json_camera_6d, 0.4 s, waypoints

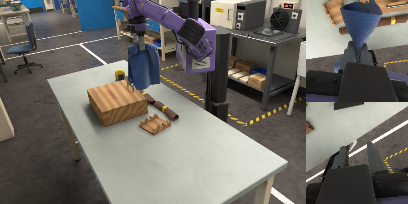R -128 -447 1771, 7 87 49, -10 -48 87, 40. L -56 -280 1249, 8 87 48, -15 -46 87, 13. Base. Camera 1644, -8 -87 -48
{"right": {"position": [-0.128, -0.447, 1.771], "rotation": [-0.992, 0.112, -0.050, -0.098, -0.480, 0.872], "gripper": 0.040}, "left": {"position": [-0.056, -0.280, 1.249], "rotation": [-0.986, 0.141, -0.092, -0.148, -0.465, 0.873], "gripper": 0.013}, "base": [0.000, 0.000, 0.000]}

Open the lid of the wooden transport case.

{"right": {"position": [-0.127, -0.447, 1.771], "rotation": [-0.993, 0.110, -0.051, -0.098, -0.480, 0.872], "gripper": 0.040}, "left": {"position": [-0.055, -0.280, 1.249], "rotation": [-0.985, 0.143, -0.097, -0.154, -0.464, 0.872], "gripper": 0.008}, "base": [0.032, 0.003, 0.197]}
